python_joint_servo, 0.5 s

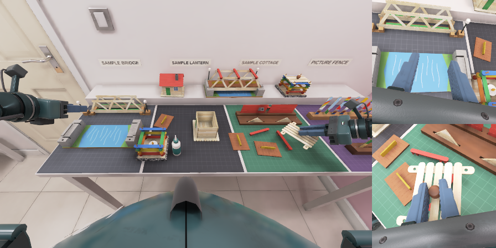R joints 97 86 -120 80 -29 51 -88, 464 -467 103, 49 59 -64, 77 -64 0, 16. L joints 104 96 -104 127 -114 44 30, 465 370 220, 76 -14 -63, -19 -98 0, 44. Torso joints 383. Base. Head 0 46. Camera 110 0 510, 69 0 -72, 0 -100 0
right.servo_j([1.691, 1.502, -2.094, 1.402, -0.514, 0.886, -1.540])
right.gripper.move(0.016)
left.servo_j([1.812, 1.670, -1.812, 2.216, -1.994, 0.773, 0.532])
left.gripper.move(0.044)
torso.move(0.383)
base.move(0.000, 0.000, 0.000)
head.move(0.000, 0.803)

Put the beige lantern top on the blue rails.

right.servo_j([1.759, 1.462, -2.009, 1.688, -0.727, 0.848, -1.266])
right.gripper.move(0.009)
left.servo_j([1.805, 1.670, -1.821, 2.216, -2.007, 0.761, 0.539])
torso.move(0.387)
